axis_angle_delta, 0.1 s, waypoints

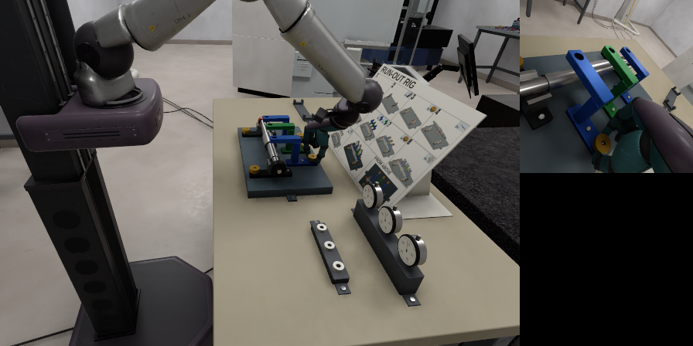R 566 -53 912, -1 0 -100, -34 94 0, 15, tips 15 26 125, 15 67 125, 7 44 76, -9 40 68, -21 39 61. Base. Camera 241 -740 1331, 20 81 -55, 98 -22 4

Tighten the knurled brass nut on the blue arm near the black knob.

position: 0.0 0.1 0.1; rotation: 0.33 -0.94 -0.11 0.5; gripper: 1.9; thumb: -0.2 -0.3 -0.1; index: 0.2 0.2 -0.1; middle: 0.0 0.0 -0.1; ring: 0.0 0.0 -0.1; little: 0.0 0.0 0.0
base: 0.0 0.0 0.0
